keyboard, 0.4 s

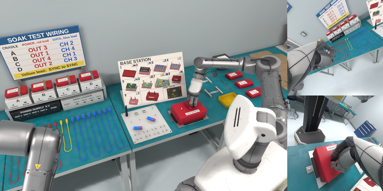R 293 917 1013, 2 100 0, -48 1 -88, 16, tips 16 33 133, 26 65 135, 6 66 135, -11 46 62. L -346 609 433, 0 100 0, 54 0 -84, 0, tips 27 -85 103, 30 -114 134, 6 -44 70, -11 -41 63. Base. Camera 998, -1 65 76, 100 1 0

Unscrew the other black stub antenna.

R> d1 f1 w1 e45 middle 0 1 0 ring 0 -1 4
